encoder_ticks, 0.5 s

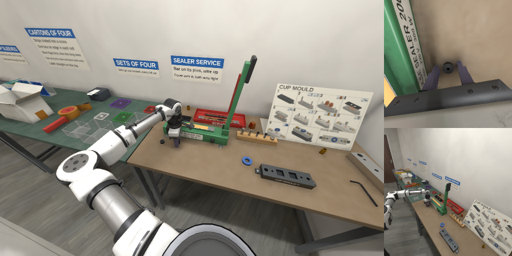R joints -79 92 88 100 -93 -91 57, 693 244 815, 1 -3 -100, -98 -21 0, 42. Torso joints 535. Base. Camera 251 25 1335, 72 22 -65, 29 -96 0
1148,3089,3048,3187,989,1015,2697,42,535,0,0,2048

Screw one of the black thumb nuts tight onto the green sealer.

1147,3089,3048,3187,988,1015,2697,0,535,0,0,2048
